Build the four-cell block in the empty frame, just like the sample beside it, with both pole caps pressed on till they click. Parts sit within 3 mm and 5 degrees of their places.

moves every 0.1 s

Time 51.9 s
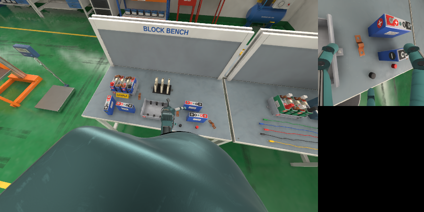C561 R534689338558575530568474432148t500416653i573542653m427542653e508645243

hold
R500499500500499499500
R500497500500498497500
R500494500499495494500
R499492500498493492500
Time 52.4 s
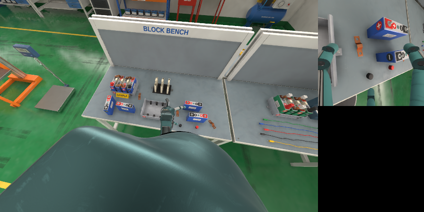C561 R534688339561572533570470435148t500416653i573542653m427542653e508645243

R498490500498490489500
R498489501498488487500
R498488502498488486500
R497489503498488486500
R497490504498487486500
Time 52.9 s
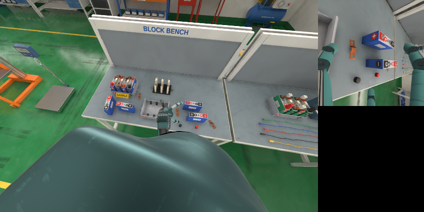C561 R533681340569557545572450453148t500416653i573542653m427542653e508645240

R496490505497487486500
R496491506497487486500
R496492507497487486500
R496494506497488486500
R495495507497488486500
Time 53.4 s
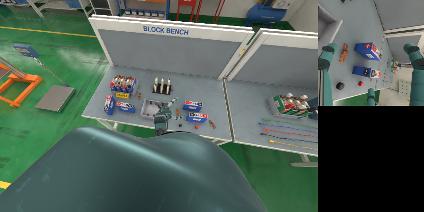C561 R531677344570541559565429473148t500416653i573542653m427542653e508645239

R495495507497487486500
R495496507497487486500
R495497507496487486500
R495497508496487487500
R495497508496487487500
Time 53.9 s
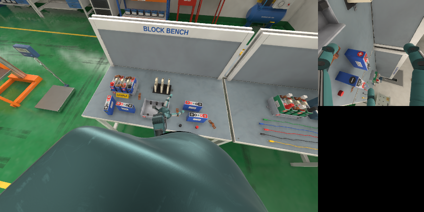C561 R528674348562529573549413493148t500416653i573542653m427542653e508645239

R496498508496487487500
R496498508496487487500
R495499507496487486500
R495499507496487486500
R495499508496487487500
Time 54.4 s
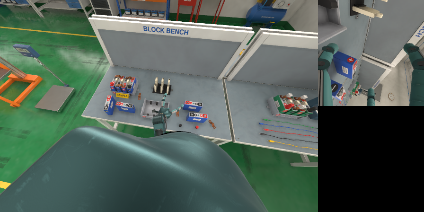C561 R525673353549520585524403509148t500416653i573542653m427542653e508645240

R496499508495487487500
R496499508495487487500
R496499507495487487500
R496500507495488487500
R496500508495488487500
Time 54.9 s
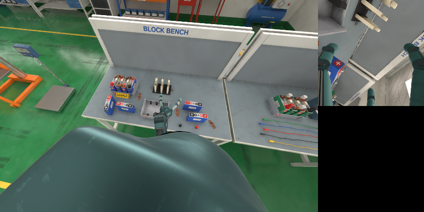C561 R522673357532519593496402521148t500416653i573542653m427542653e508645241

R495499508495487487500
R496498508494487487500
R496499508494487487500
R496499508494487487500
R496499507494488487500
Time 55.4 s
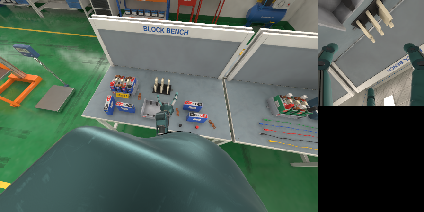C561 R519672361513524596467410527148t500416653i573542653m427542653e508645244

R496498508494488487500
R495499508494487487500
R496499508494487487500
R496499508494488487500
R495498508493488487500
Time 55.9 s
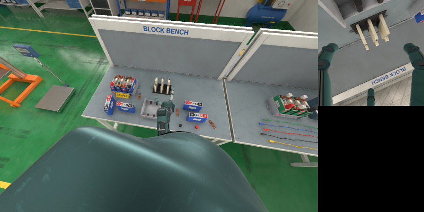C561 R516672366498533594440424525148t500416653i573542653m427542653e508645249

R495498508493488487500
R495498509493488487500
R495499509493488487500
R495498509493488487500
R495498508493488487500
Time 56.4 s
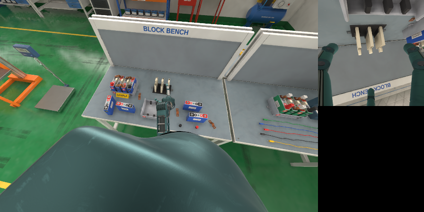C561 R513671370487548587418445518148t500416653i573542653m427542653e508644257

R495499508493488487500
R495498509492488487500
R495498509492488487500
R495498510492488487500
R495499509492488487500
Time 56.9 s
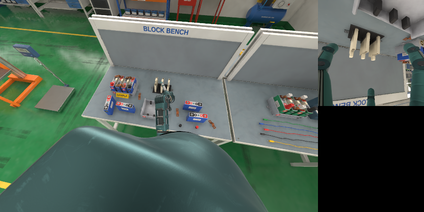C561 R511671375482564575405469504148t500416653i573542653m427542653e507642266

R494498509492488487500
R494498509492489487500
R494498510492489487500
R494498510492489487500
R494498510492489488500
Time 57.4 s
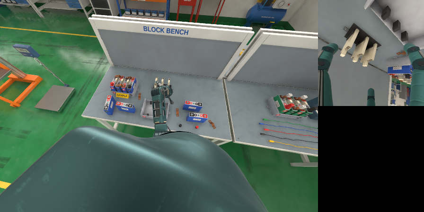C561 R507671380485578560401492486148t500416653i573542653m427542653e505638277

R494498510491489487500
R493498510491489487500
R493499510491489487500
R493499510491490487500
R493498511491490487500
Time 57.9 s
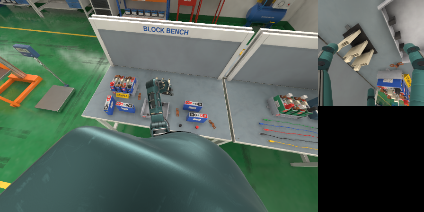C561 R504670385495590543407511466148t500416653i573542653m427542653e501632288

R493498511491489487500
R493498511491489487500
R492498511491490487500
R492498512491490487500
R491499512491490487500
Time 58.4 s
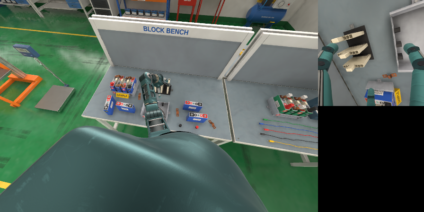C561 R500670390511596527420525445148t500416653i573542653m427542653e495622299

R492499511492491488500
R493499509493493490500
R495499507495495493500
R497499504497497496500
R499500502499498498500
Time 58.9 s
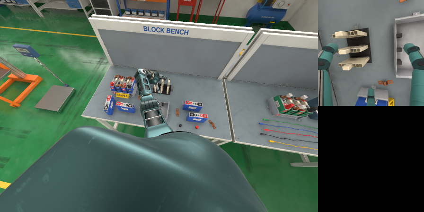C561 R498669394522596519431530434148t500416653i573542653m427542653e490612308

hold
R500500500
hold
hold
B501500504
B502500514
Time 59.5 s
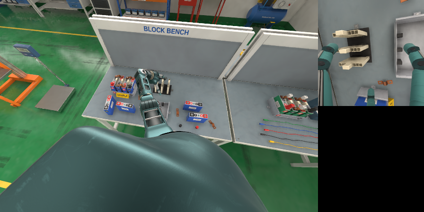C561 R498669394523595520431530434148t500416653i573542653m427542653e490612308

B504500528
R499500500 B507500541
R498500501 B509500553
R498500501 B510501562
B511501569
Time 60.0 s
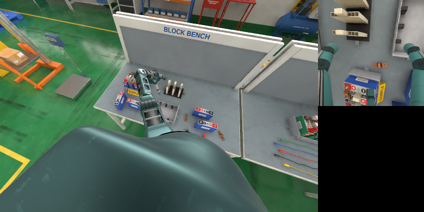C561 R497669394522595520431530434148t500416653i573542653m427542653e491612308

B512501573
B512501574
R499500500 B512501573
B512501570
R500500500 B511501564
